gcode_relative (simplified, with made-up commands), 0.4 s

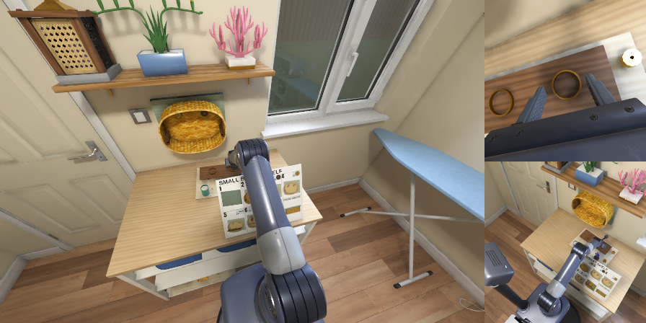R 772 0 66, 53 -3 -85, -8 -100 -1, 68. Base. Head -14 43. Camera 23 133 810, 71 -18 -68, -25 -97 0

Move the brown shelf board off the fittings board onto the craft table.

G91 G1 X9.3 Y-0.2 Z-15.1
